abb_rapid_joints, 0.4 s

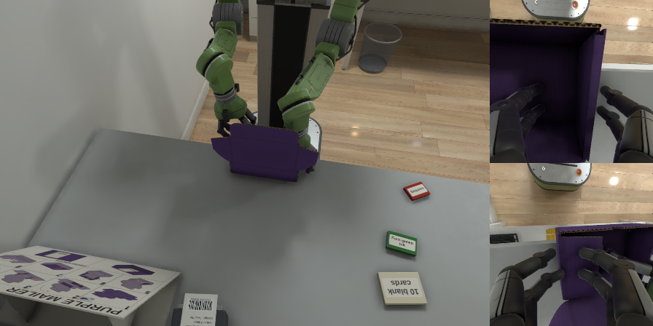R joints -8 -10 49 68 148 127 55, 499 -85 880, 6 24 -97, -2 97 23, 34, tips 19 -30 145, 18 20 144, -18 18 144, -18 -19 144. L joints -15 9 32 54 38 -120 -34, 537 88 820, -1 5 -100, -1 100 5, 87, tips 18 51 146, 18 -52 147, -18 -51 147, -18 50 146. Torso joints 756. Base. Camera 1117 85 1643, -55 -14 -82, -20 98 -3
T_ROB_R: MoveAbsJ [-7.7,-10.2,49.5,67.8,148.4,126.7,55.1], vmax, fine, tool0;
T_ROB_R: g_MoveTo 34.2;
T_ROB_R: Set_thumb [18.5,-30.5,145.1];
T_ROB_R: Set_index [18.4,19.7,143.7];
T_ROB_R: Set_middle [-18.4,18.1,143.9];
T_ROB_R: Set_ring [-18.4,-19.4,143.6];
T_ROB_L: MoveAbsJ [-14.9,9.4,32.3,54.4,38.1,-120.0,-33.7], vmax, fine, tool0;
T_ROB_L: g_MoveTo 86.6;
T_ROB_L: Set_thumb [18.1,51.0,146.4];
T_ROB_L: Set_index [18.4,-51.6,146.7];
T_ROB_L: Set_middle [-18.4,-50.8,146.6];
T_ROB_L: Set_ring [-18.4,50.2,146.3];
Set_torso [756.4];
Set_base [0.0,0.0,0.0];

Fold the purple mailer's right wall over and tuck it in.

T_ROB_R: MoveAbsJ [-9.8,-9.9,49.7,66.8,143.5,126.5,56.1], vmax, fine, tool0;
T_ROB_R: g_MoveTo 17.4;
T_ROB_R: Set_thumb [18.5,-22.3,144.5];
T_ROB_R: Set_index [18.4,10.3,143.0];
T_ROB_R: Set_middle [-18.4,10.2,142.7];
T_ROB_R: Set_ring [-18.4,-10.2,142.9];
T_ROB_L: MoveAbsJ [-15.2,10.0,31.5,53.5,37.1,-119.9,-33.5], vmax, fine, tool0;
T_ROB_L: g_MoveTo 88.3;
T_ROB_L: Set_thumb [18.1,51.1,146.3];
T_ROB_L: Set_index [18.4,-53.4,146.7];
T_ROB_L: Set_middle [-18.4,-42.8,147.5];
T_ROB_L: Set_ring [-18.4,50.6,146.2];
Set_base [0.1,-0.1,0.0];
